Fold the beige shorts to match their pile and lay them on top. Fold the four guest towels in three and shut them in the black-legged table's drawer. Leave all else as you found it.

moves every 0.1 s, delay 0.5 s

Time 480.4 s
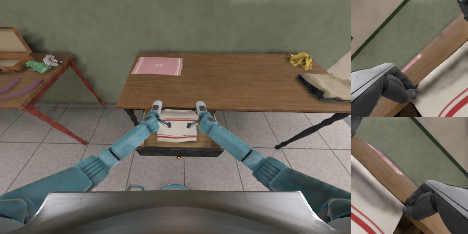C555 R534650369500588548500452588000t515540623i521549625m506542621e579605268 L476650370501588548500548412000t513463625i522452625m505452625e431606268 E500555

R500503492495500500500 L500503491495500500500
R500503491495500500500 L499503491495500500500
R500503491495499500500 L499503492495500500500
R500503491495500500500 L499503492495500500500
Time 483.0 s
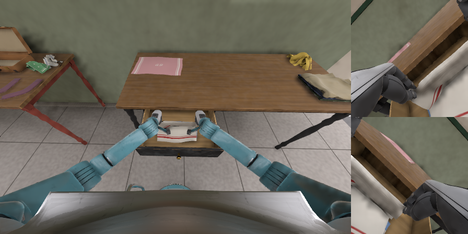C555 R534658352500598522500478598000t515541623i522549625m506542621e584606264 L475658352500598522499522402000t513463625i522452625m505452625e425607264 E500555

hold
L500500500
hold
hold
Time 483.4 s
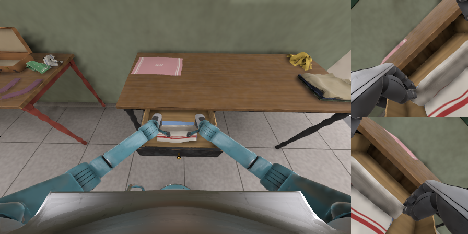C555 R533662347500599515500485599000t515541623i522549625m506542621e584606264 L475662348500599515499515401000t513463625i522452625m505452625e425608262 E500555

hold
hold
R500505496498500500500 L499505496499500501500
R500510493497500500500 L499510493497500501500
R500513491496500500500 L499513491496500500500
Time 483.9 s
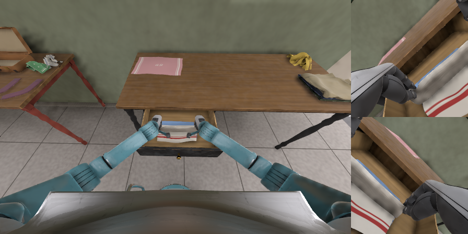C555 R533663347500599514501486599000t515541623i522549625m506542621e584606264 L475663347500599514499514401000t513463625i522452625m505452625e425608262 E500555

R500513491496500500500 L499513491496500500500
R500513490496500500500 L499513490496500500500
R500513490496500500500 L499512491496500500500
R500514491496500500500 L499513492496500500500
R500514493496500500500 L499514493496500501500
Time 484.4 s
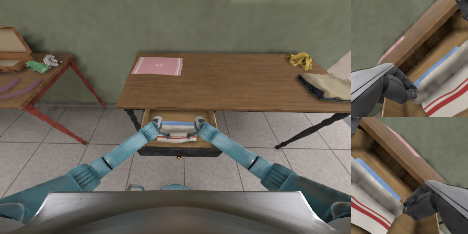C555 R533665345500599511501489599000t515541623i522549625m506542621e584606263 L475665345500599511499511401000t513463625i522452625m505452625e425608262 E500555

R500514493496500500500 L499514493496500501500
R500512493497500500500i496473485 L499512493496500500500
R500508496 L499508495
R501503499499500500500
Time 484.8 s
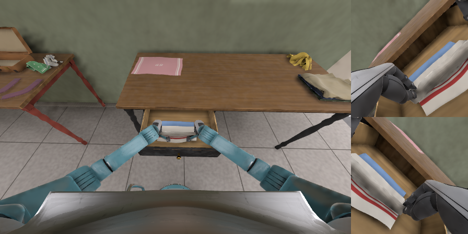C555 R533671340500600505501495600000t515541623i522550625m506542621e583607262 L474671341500600506499506400000t513463625i522452625m505452625e426609260 E500555

R501501500 L500501500
hold
hold
hold
